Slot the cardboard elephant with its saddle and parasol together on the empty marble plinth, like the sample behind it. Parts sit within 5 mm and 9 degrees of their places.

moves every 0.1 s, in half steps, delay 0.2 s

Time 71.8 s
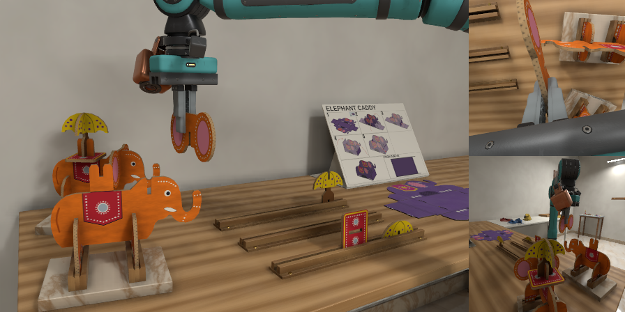C512 R479526420501600500416501446006

R448530468500528500500
R463538478
R479538486500508500500
R492532493
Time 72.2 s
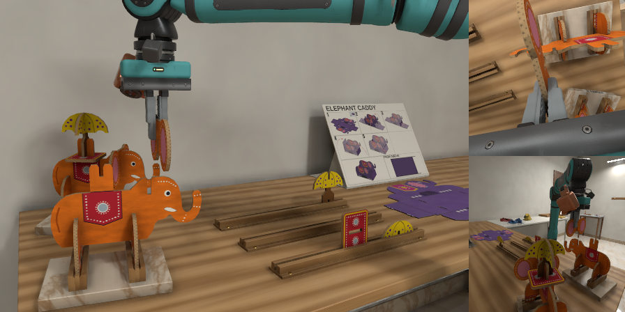C512 R469529415500600500406500465006

R499520497499502502500
R502510501
hold
hold
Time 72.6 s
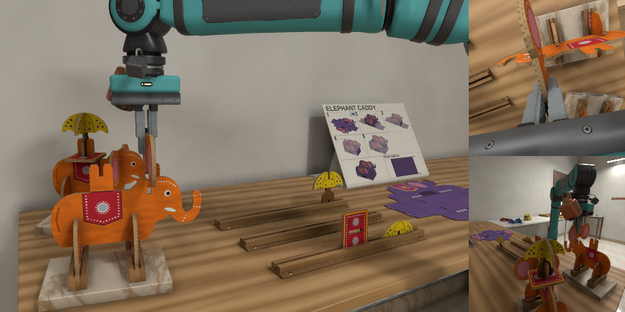C512 R466534413500600500405500469006

hold
hold
R503504499
R503510499
R503518499
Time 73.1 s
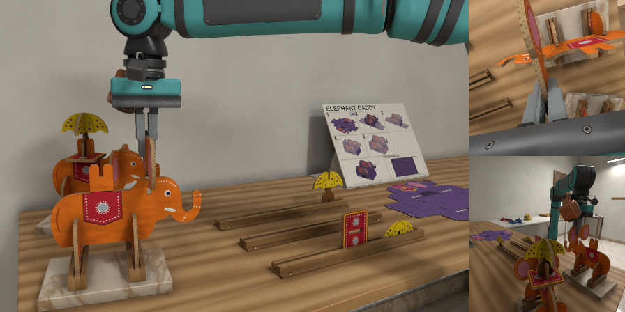C512 R466535413500600499405500469006

R503524499
R503528499
R504530499
R504532499
